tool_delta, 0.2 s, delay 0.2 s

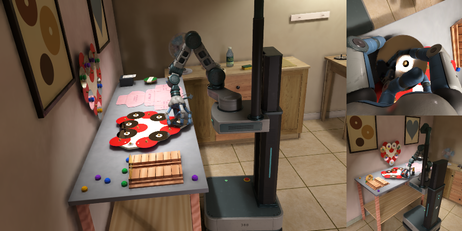R -28 761 1582, 8 79 -61, -91 -20 -37, 112, tips 0 -63 158, 28 0 158, 0 68 158, 23 0 99. Base. Camera 793, -4 41 91, 100 9 0

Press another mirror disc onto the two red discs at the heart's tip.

R497499505500500500485t500502500i500500500m500493500r500500500 B500500500
